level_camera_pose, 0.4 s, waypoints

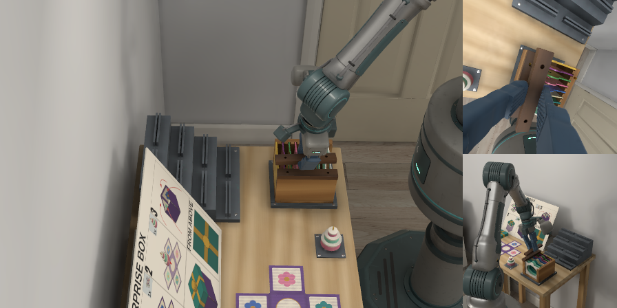R 186 1170 1138, -3 95 30, -5 -31 95, 20. Camera 2122, 2 72 69, 100 -2 0
R547793534497595530495469595020

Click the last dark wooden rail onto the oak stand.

R548793556499595532499468595000
